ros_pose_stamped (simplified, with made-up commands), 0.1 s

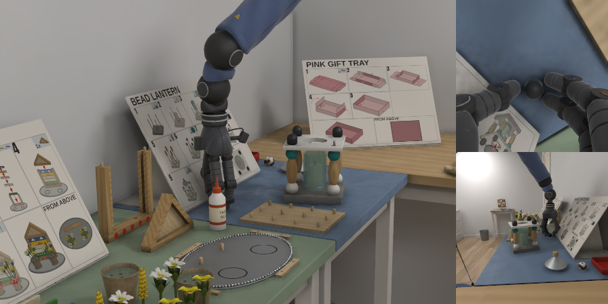R 777 -531 23, 0 0 -100, -35 94 0, 30, tips 0 -27 176, 15 26 178, -15 26 178. Base. Camera 729 1198 538, 1 -97 -23, -100 -1 -2
pose: {position: {x: 0.7766, y: -0.5312, z: 0.0229}, orientation: {x: 0.180, y: -0.984, z: -0.002, w: 0.000}}
gripper: {position: 0.0298}
thumb: {thumb_x: 0.0000, thumb_y: -0.0268, thumb_z: 0.1762}
index: {index_x: 0.0152, index_y: 0.0255, index_z: 0.1780}
middle: {middle_x: -0.0152, middle_y: 0.0255, middle_z: 0.1779}
base: {forward: 0.0000, left: 0.0000, turn_left: 0.000}

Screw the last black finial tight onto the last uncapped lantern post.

pose: {position: {x: 0.7766, y: -0.5314, z: 0.0230}, orientation: {x: 0.180, y: -0.984, z: -0.002, w: 0.000}}
gripper: {position: 0.0259}
thumb: {thumb_x: 0.0000, thumb_y: -0.0238, thumb_z: 0.1762}
index: {index_x: 0.0152, index_y: 0.0215, index_z: 0.1780}
middle: {middle_x: -0.0152, middle_y: 0.0215, middle_z: 0.1779}
